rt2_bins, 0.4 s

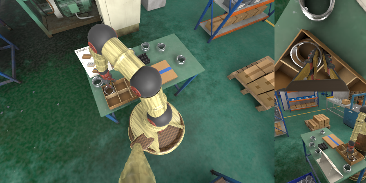R 548 68 70, -1 -1 -100, 49 -87 0, 15. Base. Camera 27 157 1020, 30 -25 -92, -62 -78 1

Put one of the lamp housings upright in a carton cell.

0 128 128 125 128 128 128 255 128 128 128
